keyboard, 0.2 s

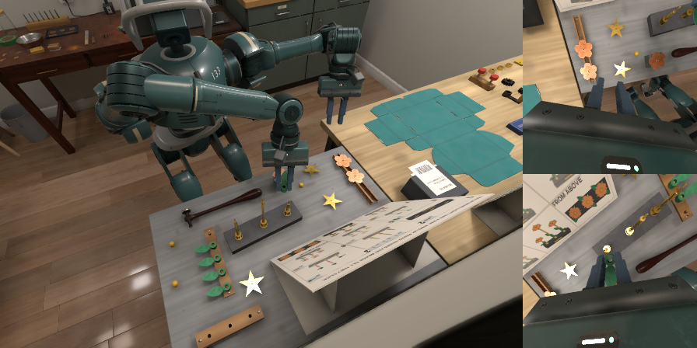R 47 550 381, 1 94 -34, -100 0 -3, 17. L 207 502 584, 0 94 -35, -100 0 2, 22. Base. Camera 694, -2 79 61, 100 2 0

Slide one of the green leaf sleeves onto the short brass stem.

R> d12 f12 s7 k1 e3 x8
